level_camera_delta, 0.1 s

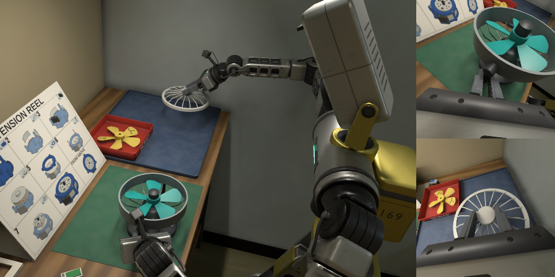R 4 659 1301, -75 63 18, 24 0 97, 39. L -79 753 646, -25 58 78, 95 0 31, 12. Base. Camera 1670, 7 56 83, 99 -12 0

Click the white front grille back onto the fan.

R496461468500494500490 L500502501500500501488
